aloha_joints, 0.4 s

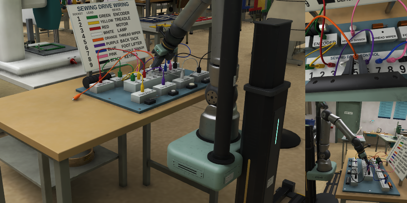R joints 4 -1 -19 130 37 22 -54, 475 -132 95, 58 1 -82, -1 -100 -1, 12. Torso joints 344. Base. Camera -645 1133 539, 63 -70 -34, -74 -67 1
[0.068, -0.022, -0.340, 2.272, 0.650, 0.390, -0.944, 0.11, 0.344, 0.000, 0.000, 0.000]

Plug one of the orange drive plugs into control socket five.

[0.067, -0.066, -0.331, 2.316, 0.619, 0.375, -0.915, 0.00, 0.344, 0.000, 0.000, 0.000]
